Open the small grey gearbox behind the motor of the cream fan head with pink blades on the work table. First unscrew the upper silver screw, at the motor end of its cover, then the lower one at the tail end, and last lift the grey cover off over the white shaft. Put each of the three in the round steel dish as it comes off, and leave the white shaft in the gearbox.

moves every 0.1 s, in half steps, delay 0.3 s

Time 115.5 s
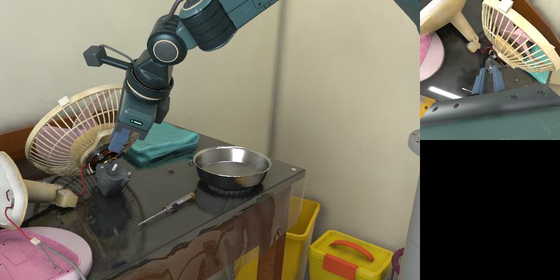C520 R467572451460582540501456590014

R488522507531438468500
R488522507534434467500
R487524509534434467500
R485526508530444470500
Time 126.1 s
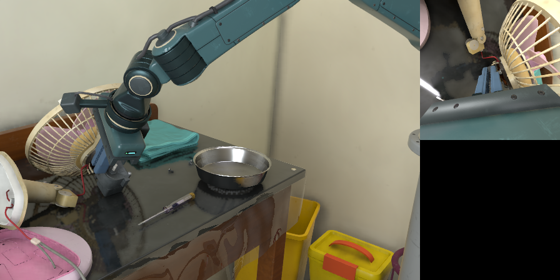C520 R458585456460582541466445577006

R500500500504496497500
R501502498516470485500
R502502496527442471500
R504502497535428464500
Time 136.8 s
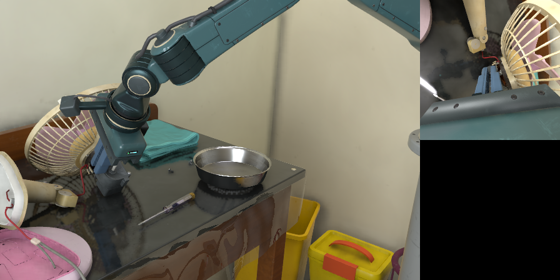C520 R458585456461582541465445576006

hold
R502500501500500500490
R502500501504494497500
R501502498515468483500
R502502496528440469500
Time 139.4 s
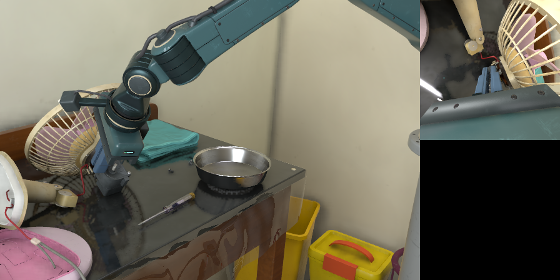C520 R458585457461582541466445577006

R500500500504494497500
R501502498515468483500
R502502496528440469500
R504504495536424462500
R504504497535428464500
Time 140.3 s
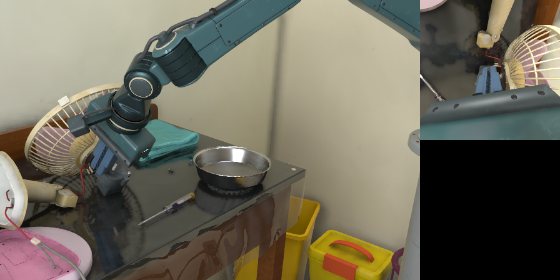C520 R459586456461582542422446531005

R500500500500500500509
R500500500496504503500
R497498501486530515500
R496498503473560529500
R496496505464576538509
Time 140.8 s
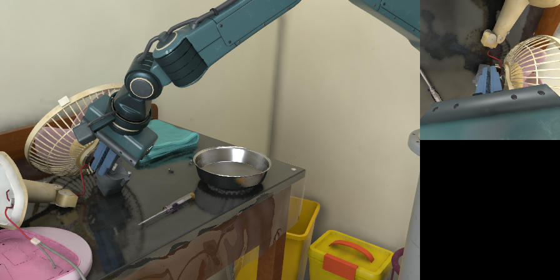C520 R459586456460582541420447529005

R497496505464572538509
R498498504477546524509
R499498502491520509500
R499500502
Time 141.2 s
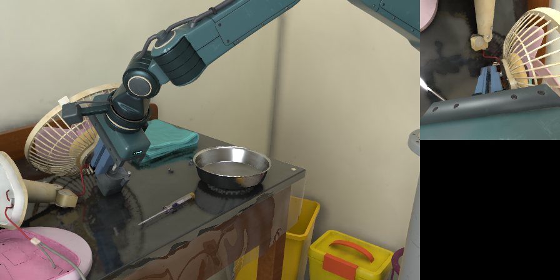C520 R458585456460582541457444571006

hold
hold
R502500501502500501490
R502500501504494497500
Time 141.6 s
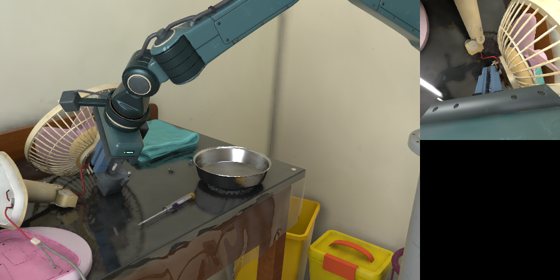C520 R458585457461582541466445577006

R501502498515468483500
R502502496528440469500
R503502495536424462500
R503504495535426464500
R502502496522454477500
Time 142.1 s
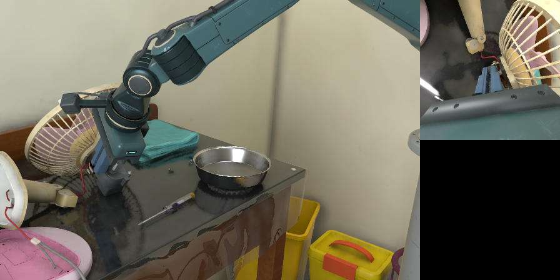C520 R459586456461582541445443561005

R501500498509482491500
R501500498
hold
R501500498500500500509
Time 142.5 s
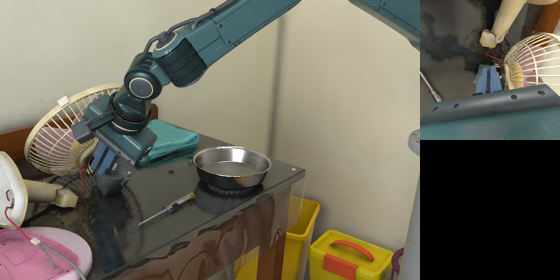C520 R459586456461582542420447528005

hold
R500500500496504503500
R497498501483530516500
R496498503472560531500
R496496505464576538509
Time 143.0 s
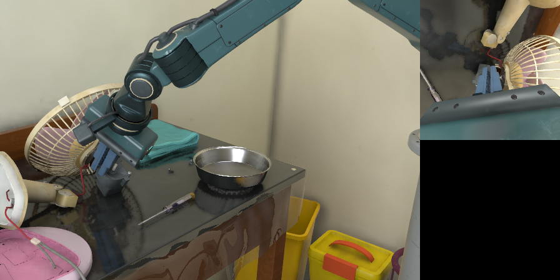C520 R459586456460582541420447528005

R497496505465572536509
R497498505477548524509
hold
hold
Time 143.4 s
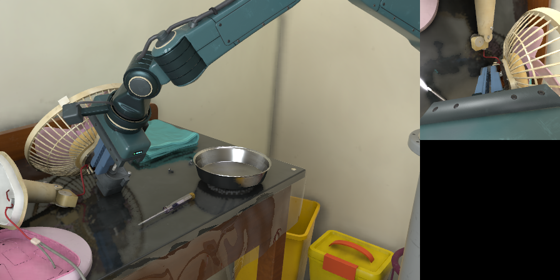C520 R458585456460582541457444571006

hold
R500500500500500500490
R500500500502494496500
R501502498515468483500
R504502497530440470500
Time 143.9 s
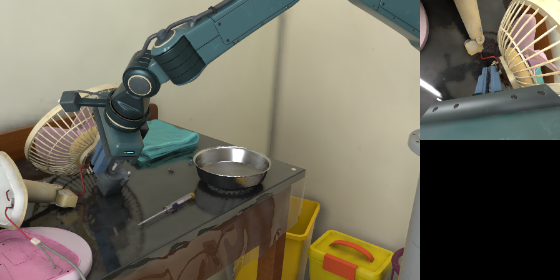C520 R458585457460582541466445576006

R504504495538424463500
R504504495536426462500
R502502496524452474500
R501500498509480491500
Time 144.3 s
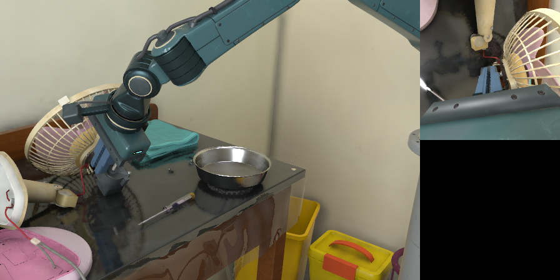C520 R459586456460582542428444541005

R501500498501496498500
hold
R498500499
hold
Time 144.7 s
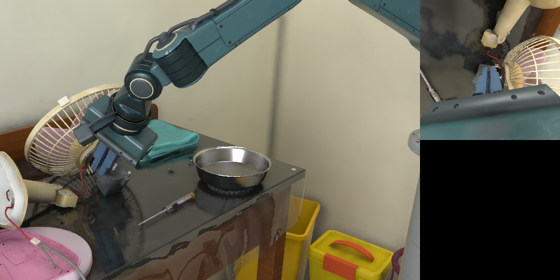C520 R459586456461582541419448526005

hold
R500500500500500500509
R500500500498504504500
R497498501485530517500
R496498503470560530509
R496496505464576538509
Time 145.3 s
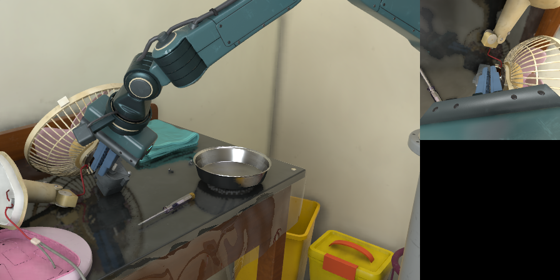C520 R459586456461582542419447527005

R497496505464574538509
R498498504477548524509
R499498502491520509509
R500500500499504502500
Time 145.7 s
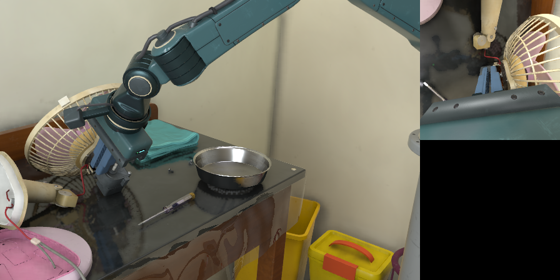C520 R458585456461582542451443566006

hold
hold
R500500500500500500490
R500500500504494497500
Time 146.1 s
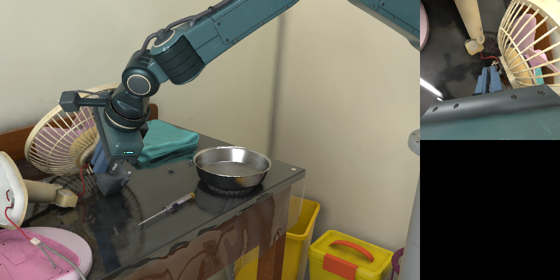C520 R458585457461582541466445576006

R501502498517466484500
R502504496531436468500
R504504495538420458500
R504504495537422460500
R504502497523450476500
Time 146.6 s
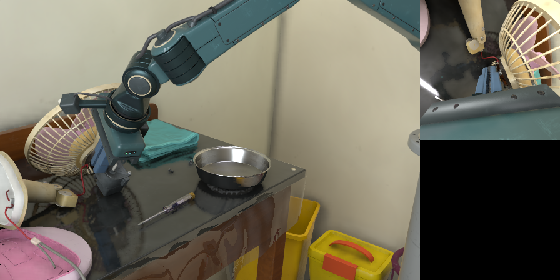C520 R458585456460582541450443565005

R501502498510480489500
hold
R500500500500500500500
R500500500
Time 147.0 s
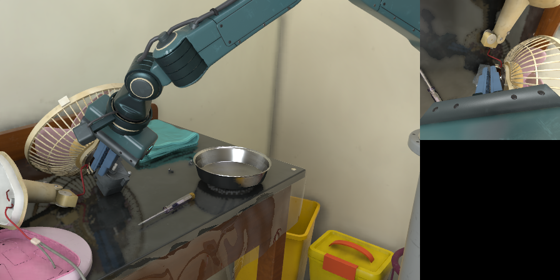C520 R459586456460582541418448524005

R500500500500500500509
hold
R498500499496506503500
R497498501483532516500
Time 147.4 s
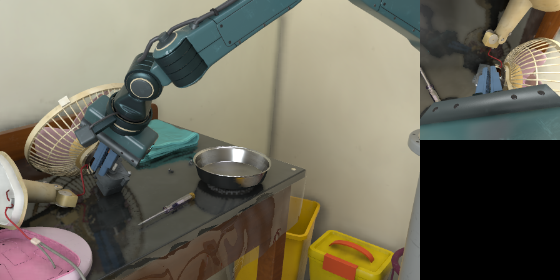C520 R459586456461582542417449523005

R496498503469562532509
R497496505463580540509
R497496505463578540509
R498498504476550526509
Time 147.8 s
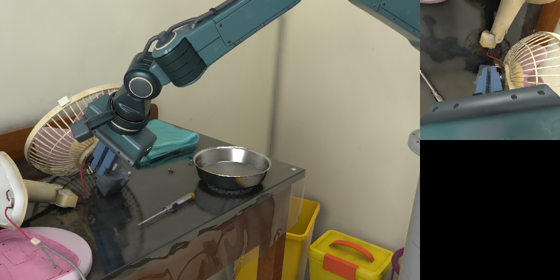C520 R459586456461582541431444546006

R499498502490520511500
hold
hold
R502500501500500500490
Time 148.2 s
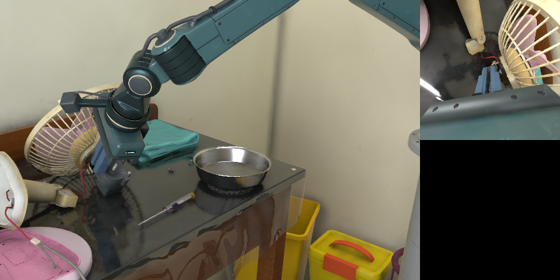C520 R458585457460582541465445576006

R500500500504496497500
R501502498517468484500
R502502496531438468500
R503504495537422460500
R504504495536424462500
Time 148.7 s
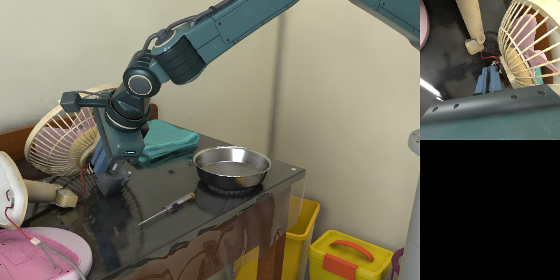C520 R458585456461582542457444570005

R502502496523450476500
hold
hold
hold
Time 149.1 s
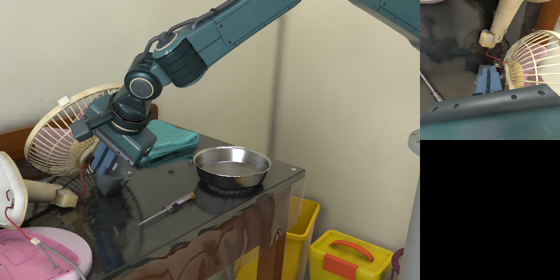C520 R459586456460582542419447526005

R500500500500500500509
R500500500496506503500
R499498502486532515500
R496498503470560530500
R496496505464576538509
R497496505464574538509
